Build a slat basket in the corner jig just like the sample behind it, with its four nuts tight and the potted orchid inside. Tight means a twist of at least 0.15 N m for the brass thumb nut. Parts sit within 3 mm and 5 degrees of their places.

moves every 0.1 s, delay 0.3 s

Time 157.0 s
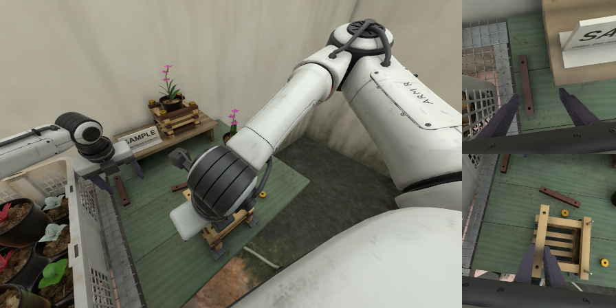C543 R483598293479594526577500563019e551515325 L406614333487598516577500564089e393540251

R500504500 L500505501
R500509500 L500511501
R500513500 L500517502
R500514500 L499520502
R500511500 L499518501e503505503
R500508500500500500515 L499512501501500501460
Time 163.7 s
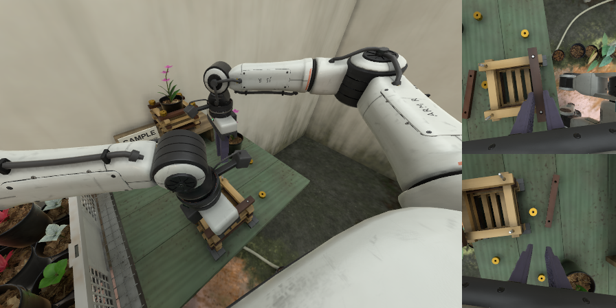C543 R493597348500600499460500592028e565524327 L495601292515598513564500423019e412532265

L500503500
hold
hold
hold
hold
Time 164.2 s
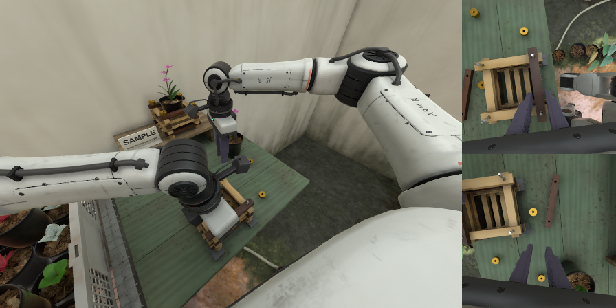C543 R493597348500600499460500592028e565524327 L495604292515598513564500423028e412534265

hold
R500493500 L500492500
R498488500500500500504 L499483500500497500500
R489490498 L494477498500484500500
R479498495 L489476495499470500500e497479496
R471512493 L485482494498461500500e498479496
R467525492 L484488493497458500500
R466531492501500500500 L484491493498456500500
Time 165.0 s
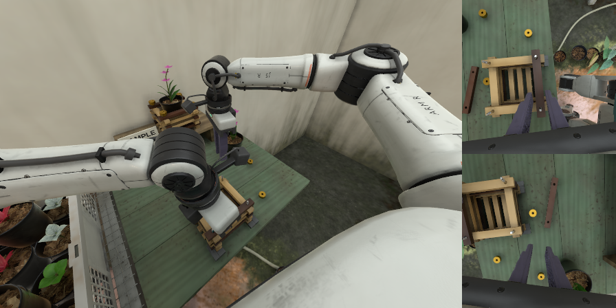C543 R491593347499600499460500592032e563523327 L494598291514598515571500430028e411531264

R465531492 L484492492498456501500
R466530493501500500500 L484492492498456500500
R470528493 L484492492498456500500e500487497
R478520495 L484491492498456499500e501486496
R486512497 L485491491498456499500e498488495
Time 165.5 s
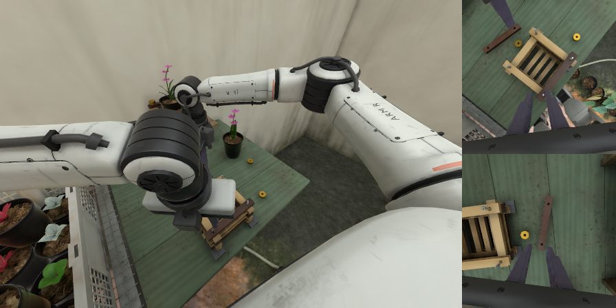C543 R473605343500600500460500592032e546528327 L485590288501598517600499501028e411522263

R493505499 L485492491498456499500e496489494
L485492491498456499500
R500500500 L486492491498456498500
L486492491499456498500
L486491491499457499500
